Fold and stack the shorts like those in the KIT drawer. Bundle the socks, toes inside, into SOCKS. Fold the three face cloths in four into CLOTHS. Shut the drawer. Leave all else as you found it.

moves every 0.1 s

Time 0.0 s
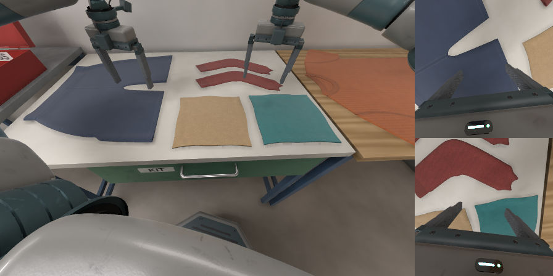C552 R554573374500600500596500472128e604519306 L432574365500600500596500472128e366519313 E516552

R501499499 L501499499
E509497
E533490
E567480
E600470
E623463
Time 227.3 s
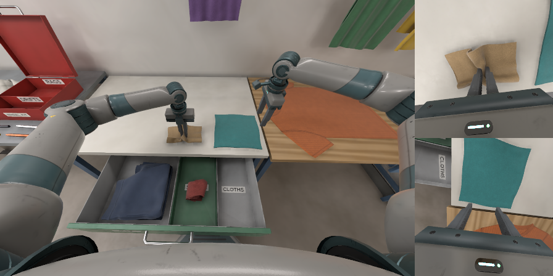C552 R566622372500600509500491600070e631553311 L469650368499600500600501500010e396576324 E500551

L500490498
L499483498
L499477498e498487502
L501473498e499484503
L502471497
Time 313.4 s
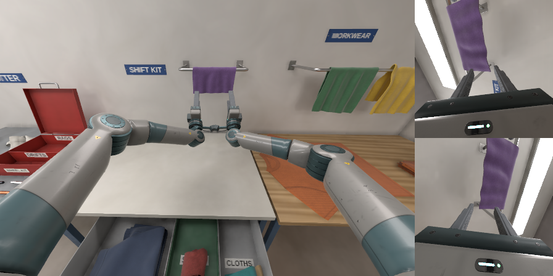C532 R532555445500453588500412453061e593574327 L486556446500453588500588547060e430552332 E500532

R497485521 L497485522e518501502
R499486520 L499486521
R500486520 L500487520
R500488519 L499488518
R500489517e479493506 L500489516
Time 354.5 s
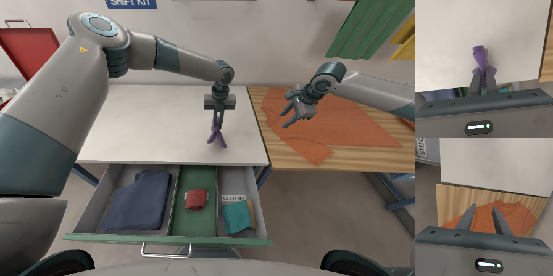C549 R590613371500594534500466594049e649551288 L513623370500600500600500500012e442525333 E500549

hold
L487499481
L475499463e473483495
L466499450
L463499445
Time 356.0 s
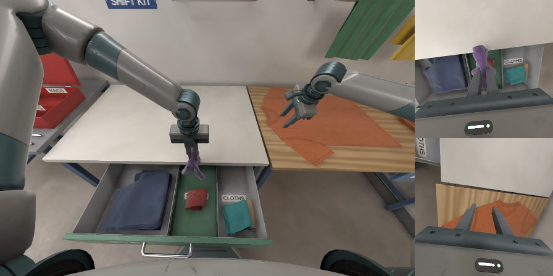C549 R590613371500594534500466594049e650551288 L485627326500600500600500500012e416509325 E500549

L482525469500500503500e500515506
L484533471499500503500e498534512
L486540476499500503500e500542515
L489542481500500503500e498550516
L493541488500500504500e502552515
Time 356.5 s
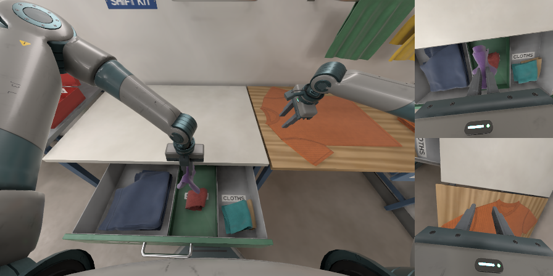C549 R590613371500594534500466594049e650551288 L479641316495600500600505500012e416521329 E500549

L497540492500500505500
L500539496500500505500
L501539497501500505500e516544510
L502536498501500505500e511547508
L503532498501500505500
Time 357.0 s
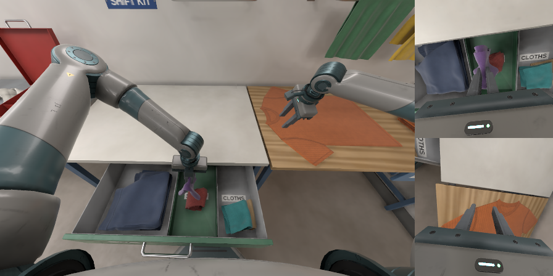C549 R590613371500594534500466594049e650551288 L479657315488599500599512500012e420539334 E500549

L506526499501500504500
L509522499500500504500
L514518500
L518516499500500503500
L521514500501500503500
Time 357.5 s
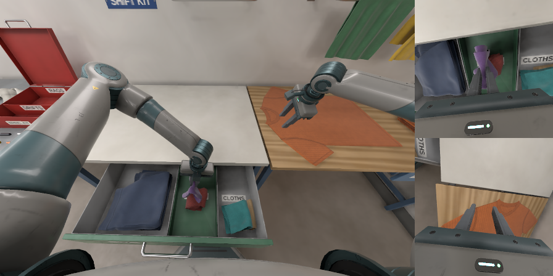C549 R590613371500594534500466594049e650551288 L484665315483599499599517500012e428549336 E500549

L523513500501500503500
L525511500500500503500
L525511500500500503500
L525510501
L524510501501500502500e530510499
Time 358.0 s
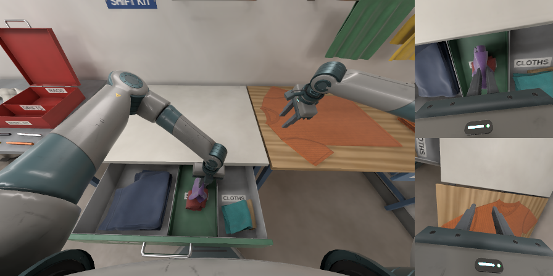C549 R590613371500594534500466594049e649551288 L494670315479598500598521500012e441555336 E500549

L524509502e530509498
L524509503501501502500
L525508504
L525508504500500502500
L525507505
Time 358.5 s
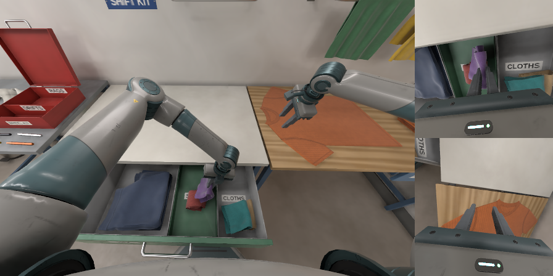C549 R590613371500594534500466594049e649551288 L504674317476597500597524500012e452559335 E500549

L524507505500500501500
L524507505500500501500
L523508504501500501500e522519494
L523508503501500501500e515524494
L522508503e516525493
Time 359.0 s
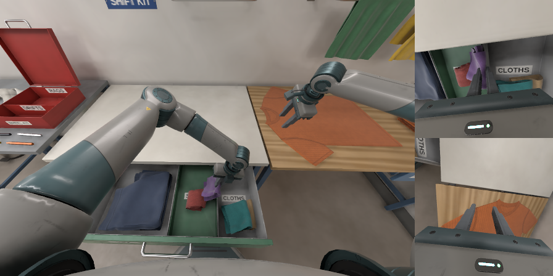C549 R590613371500594534500466594049e649551288 L514677319474597500597526500012e461565333 E500549

L521509503e516522493
L521509503e513522493
L521509502e512527492
L520509502
L519509502
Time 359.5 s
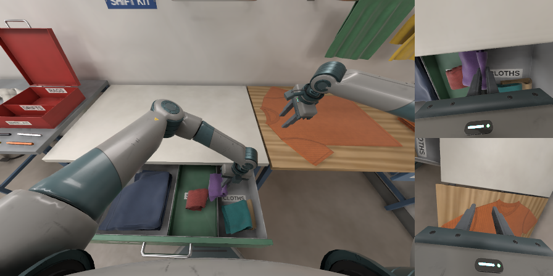C549 R590613371500594534500466594049e649551288 L523681320474597500597526500012e466574331 E500549

L518509502500500500500
L519509501
L518509500e513516491
L517508499e511520490
L516508500501500499500e509521490
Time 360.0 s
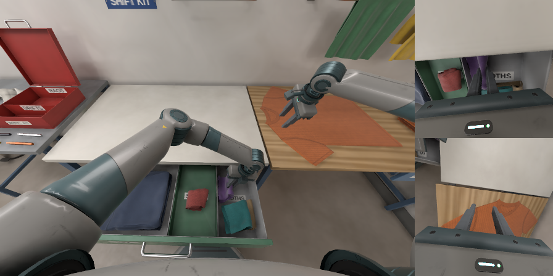C549 R590613371500594534500466594049e649551288 L530685321474597500597526500012e472580327 E500549

L515508499
R499499499 L516508499501500498500
L516507499
L515507499500500498500
L514507500
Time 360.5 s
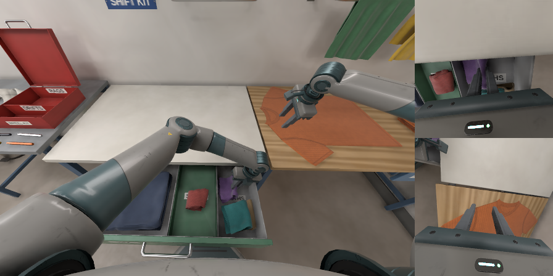C549 R590613371500594534500466594049e649551288 L536689321475597500597525500012e476586324 E500549

L514507499500500498500e509514491
L514507500e508517490
L512507499e507518490
L508505499501500499500
L504502499
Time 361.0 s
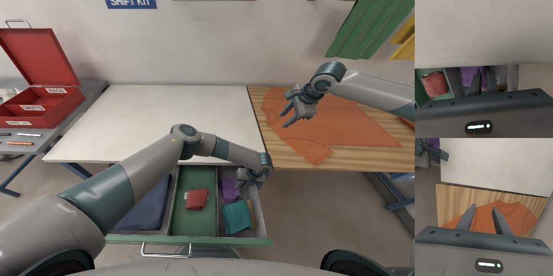C549 R590613371500594534500466594049e649551288 L541692321477597500597523500012e479591321 E500549

hold
hold
hold
L498499499500500500510
L497498499500500500516
hold
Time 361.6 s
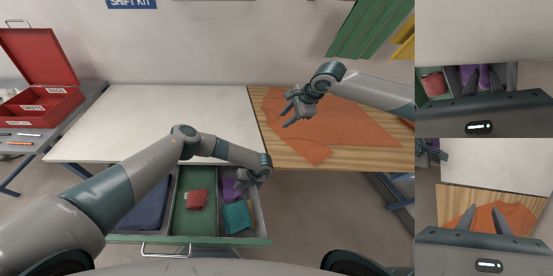C549 R590613371500594534500466594049e649551288 L542692321477597500597523500028e479591320 E500549

L498497500
L500496500500500498500
L502494500500500497500
L504491499500500496500
L505489499500500496503
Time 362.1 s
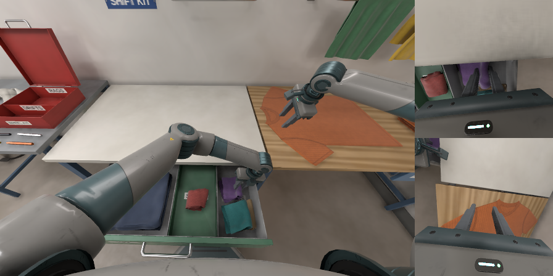C549 R590613371500594534500466594049e649551288 L542690321480598500598520500028e477591321 E500549

L506486498500500496500
L507484498500500496500
L507482498500500496500
L505480498500500496503
L503475497500500495500
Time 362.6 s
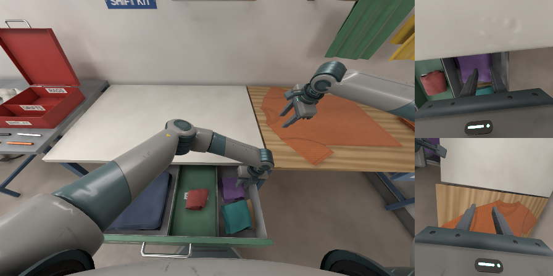C549 R590613371500594534500466594049e649551288 L545684321485599500599515500034e475588324 E500549

L501470496500500494503
L498464495500500492500e479480514
L496460494500500492503
L494458493499500492500
L493458492499500492500
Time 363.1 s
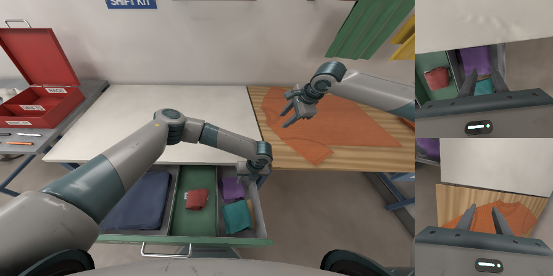C549 R590613371500594534500466594049e649551288 L545670319495600501600505500040e467580329 E500549

L490461492
L486464493500500497503
L482466492
L478467492
L472469492e476479508
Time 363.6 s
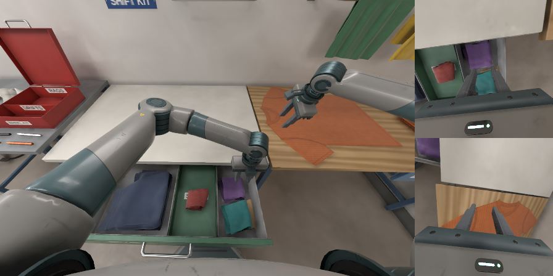C549 R590613371500594534500466594049e649551288 L540657317500600501600500500043e457573333 E500549

L468470492499500500503
L463471492
L459471491
L455472491
L452473491500500501503
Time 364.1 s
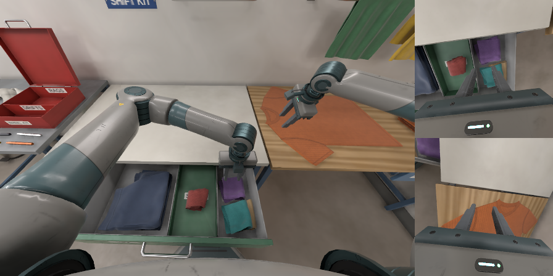C549 R590613371500594534500466594049e649551288 L527645314501600500600499500046e444565335 E500549

L448475490
L445476491e450480499
L441478490
L442480491
L457486492
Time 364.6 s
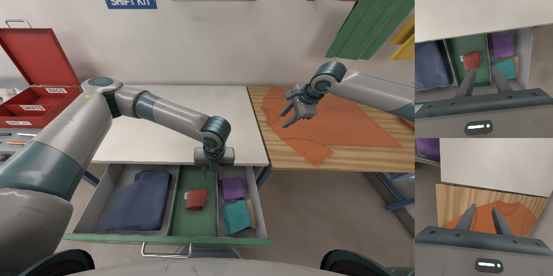C549 R590613371500594534500466594049e650551288 L503635310500600501600500500049e423557335 E500549

L475492495
hold
hold
hold
hold
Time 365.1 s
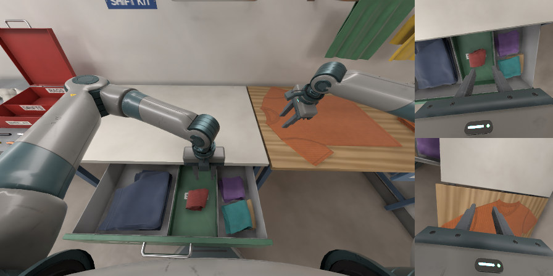C549 R590613371500594534500466594049e650551288 L497633309500600500600500500049e417556334 E500549

R485501495 L480496504500500500505
R472504490499500500497e490500515 L460493509500500500509
R461507487497500500500e485500522 L444491513
R457508486e482499525 L438490514500500499503
R456508485497500500500e480501526 L437490514
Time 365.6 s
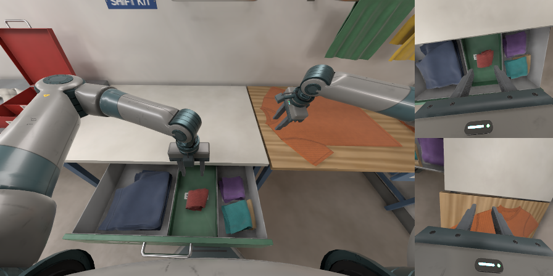C549 R580615368500595532500468595046e646551293 L483631313500600500600500500061e401554329 E500549

R457509485497500500500 L437489514500500500504
R457509484496500500500 L438489514
R457509485496500500497 L437489514500500501504
R456509485 L437490514e441489457
R456509485497500500500 L437490514500500501504
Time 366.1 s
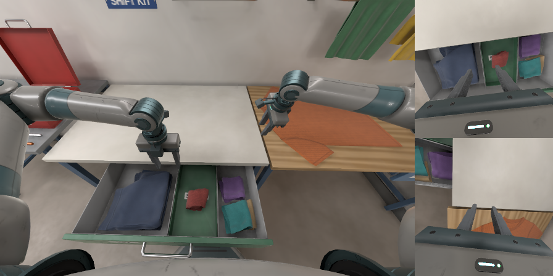C549 R564619363501596528500472596043e638552303 L459627319500600500600500500069e374550314 E500549

R457509485497500500500 L437490515
R458509485497499500500 L437490514500500501503
R458509485497499500500 L437490514
R457508486497500501496 L438489514500500500504
R457508486497500501500 L438489515
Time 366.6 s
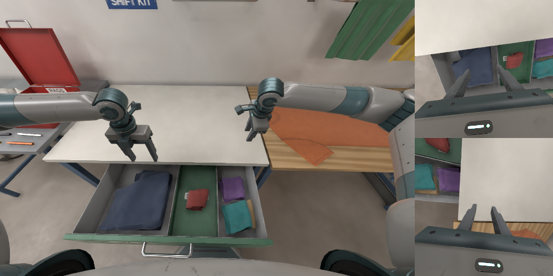C549 R547623357500597524500476597040e627555314 L434624325500600500600500500080e355548294 E500549

R459508486497500500500 L442490514
R471506489 L457493510
R484503493498500500500
R495501497
hold
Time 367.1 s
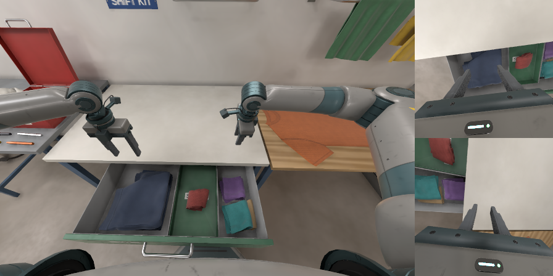C549 R536626354501598521500479598039e618557320 L418621329501600499600499500080e348548282 E500549

L501498499
hold
hold
hold
hold
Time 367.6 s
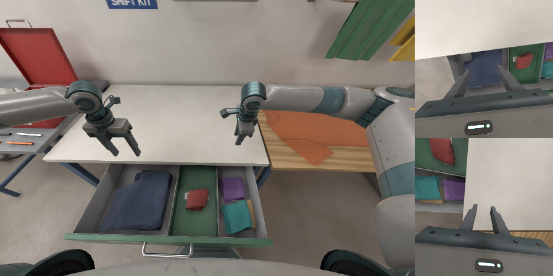C549 R536626354500598520500480598039e618557320 L418621329500600500600500500080e347548282 E500549

hold
hold
hold
R502499499 L503499499
hold
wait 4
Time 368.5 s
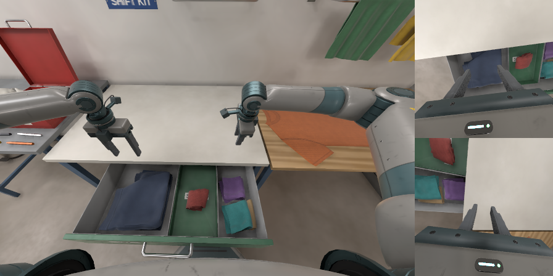C549 R536626354500598520500480598039e618557320 L418621329500600500600500500080e348548282 E500549

B495501500
B485503500
R500499498 B474506500
B463509500
B454511500
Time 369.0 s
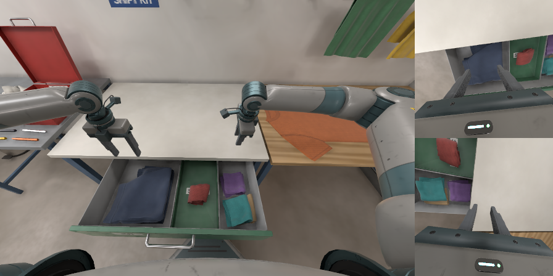C549 R536626353500598520500480598039e618557318 L418621328500600499600500500080e347548281 E500549

B446512499
B440513499
B436514499
R501499499 B434515500
B434515500
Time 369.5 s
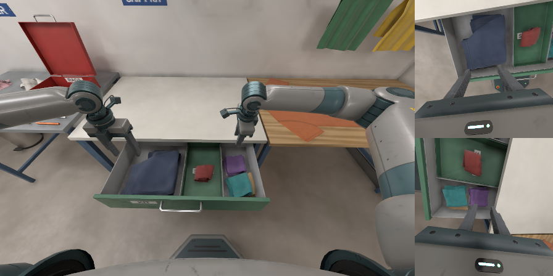C549 R536626354500598520500480598039e617557316 L418621329500600500600500500080e347548278 E500549

B437514500
B441513499
B447512499
B455510500
B465508500
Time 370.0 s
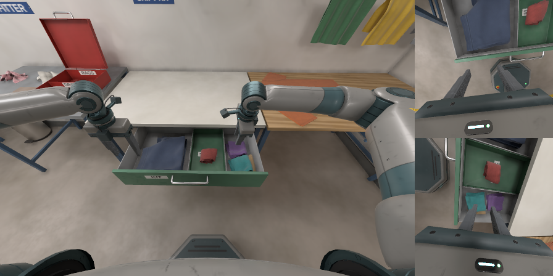C549 R536626354500598520500480598039e618557318 L418621330500600500600500500080e347548281 E500549

B475505500
B487503500
hold
hold
hold
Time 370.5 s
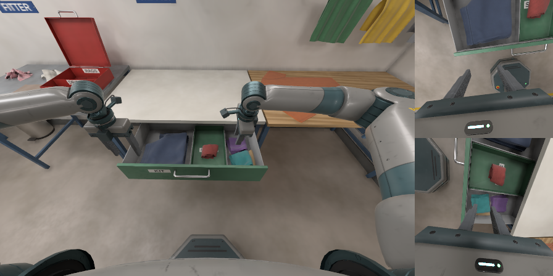C549 R536626354500598520500480598039e618557320 L419621330500600500600500500080e348548283 E500549

hold
hold
hold
L501499500
hold
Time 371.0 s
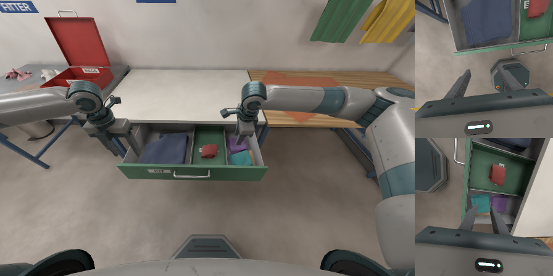C549 R536626354500598520500480598039e618557320 L418621329500600500600500500080e348548282 E500549

hold
hold
hold
R496501482504500500494
R492504465507500500488
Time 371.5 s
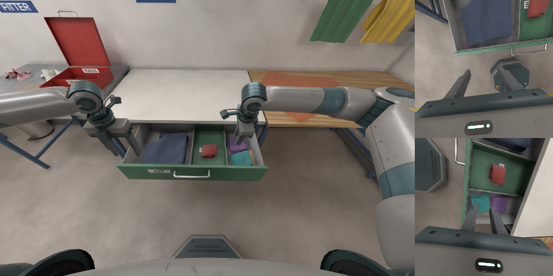C549 R535626352500598522500478598027e618557319 L418621329500600500600500500080e348548282 E500549

R488508451510500500500
R487511449511500501494
R487515451511500501500
R487518455511499500494
R487520461511499500500
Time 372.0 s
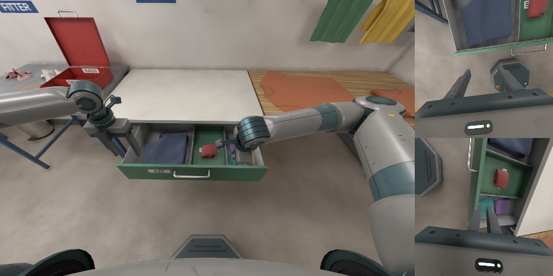C549 R530632333500593537500463593015e614564321 L418621329500600500600500500080e348548282 E500549

R487522467511500500494
R487523475510500500500
R490517485508500500500
R494510492
hold
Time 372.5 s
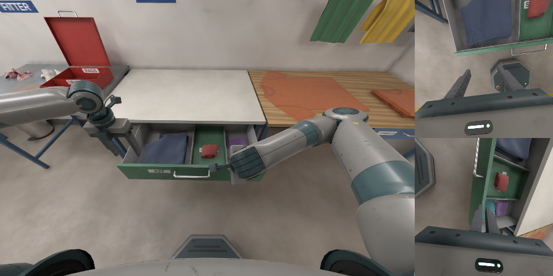C549 R526639325500588547500453588009e605576324 L419621329500600500600500500080e348548282 E500549

hold
R501500499
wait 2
R498513499499500501503
R495527499498500501491e499514496
R493539499497500501500
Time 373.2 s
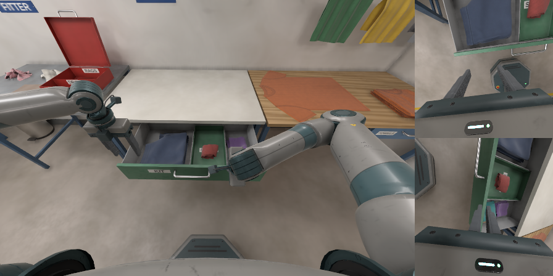C549 R525643325500588547500453588011e604578324 L419621329500600500600500500080e348548283 E500549

R491542501497500500500
R492542502
R492541504501500500500
R493539505
R493537506503499501500
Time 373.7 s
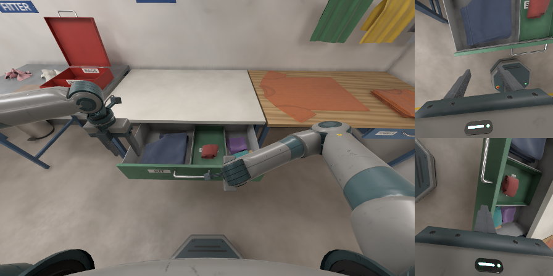C549 R522658326500589545500455589000e601589321 L419621329500600500600500500080e348548282 E500549

R494533507504499501500
R494529507504499501500
R495526508505500500500e493514497
R494523508504500500500
R495520508505500500500
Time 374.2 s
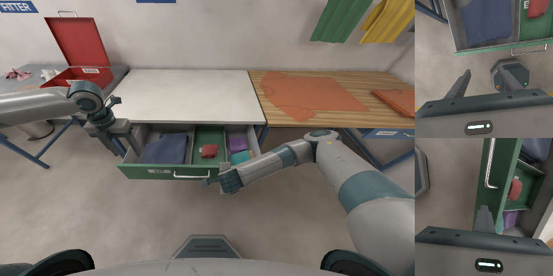C549 R519672330500587550499450587000e599596319 L419621329500600500600500500080e348548283 E500549

R496516508
R498511505503500501500
hold
hold
hold
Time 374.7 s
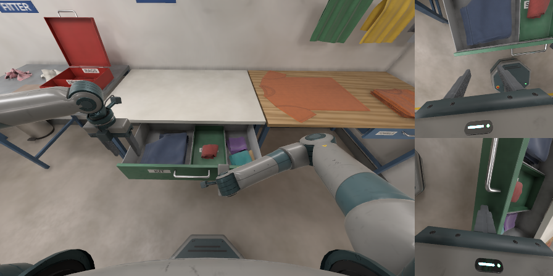C549 R518677332499585553500447585000e597599318 L419621329500600500600500500080e348548283 E500549

hold
R501499503
R501499507501500500500
R501499511
R500499512
R500499515501500500500
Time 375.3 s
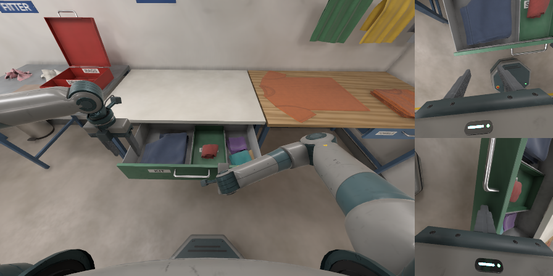C549 R518677335499585553500447585000e598598319 L419621329500600500600500500080e348548283 E500549

R500499518502500500500
R500499521503500500500
R500499523504500500500
R500499525505500500500
R500499527505499501500e499494503
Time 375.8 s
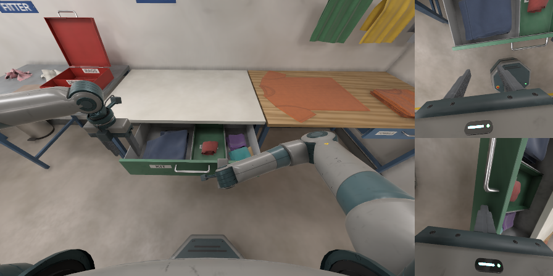C549 R518677342500583556500444583000e598597319 L419621329500600500600500500080e348548283 E500549

R499499528505499501500e499493504
R499499530505499501500
R499499530505500500500
R499499531506500500500
R499498531506500500500
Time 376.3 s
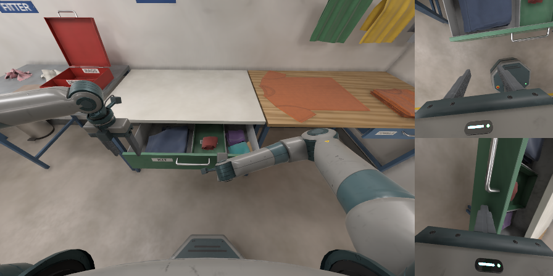C549 R518677353500580561500439580000e597595320 L418621329500600500600500500080e348548283 E500549

R499498532506499501500
R498498533506499501500
R498498534506499501500e496495504
R498498534507499500500
R498498533507500500500
